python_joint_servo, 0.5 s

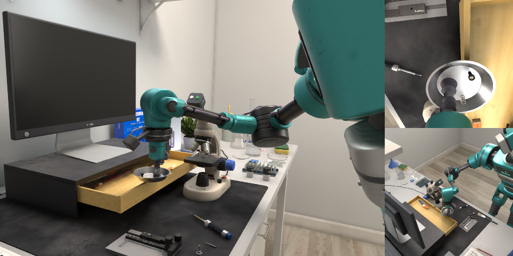R joints 67 46 -50 115 63 -104 137, 446 -220 846, 0 0 -100, 99 14 0, 0. Torso joints 419. Camera 94 351 1079, 41 -90 -16, -91 -42 3
arm.servo_j([1.165, 0.809, -0.881, 2.014, 1.106, -1.820, 2.384])
arm.gripper.move(0.000)
torso.move(0.419)

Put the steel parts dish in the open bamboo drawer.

arm.servo_j([1.274, 0.643, -0.932, 1.777, 1.057, -1.820, 2.316])
